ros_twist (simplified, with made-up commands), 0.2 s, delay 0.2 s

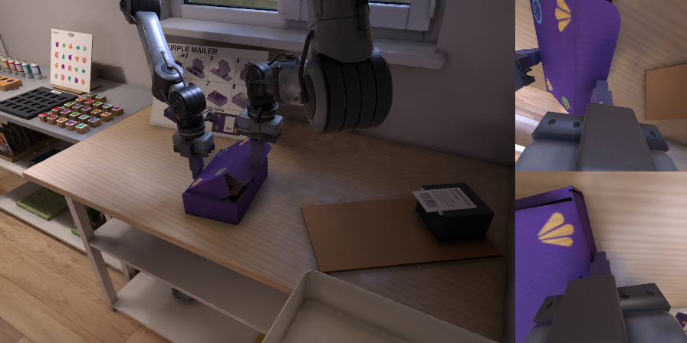R 106 -90 56, 0 0 -100, 59 -81 0, 0. L 9 54 135, 8 -10 -99, -58 80 -13, 0. Base. Camera 434 711 619, -45 -70 -55, -83 56 -3

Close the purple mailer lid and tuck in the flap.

right_twist: {linear: {x: 0.000, y: -0.001, z: -0.002}, angular: {x: 0.00, y: 0.00, z: 0.00}}
right_gripper: {position: 0.000}
left_twist: {linear: {x: 0.025, y: -0.031, z: -0.038}, angular: {x: -0.31, y: -0.26, z: 0.00}}
left_gripper: {position: 0.004}
cmd_vel: {linear: {x: 0.000, y: 0.000}, angular: {z: 0.00}}
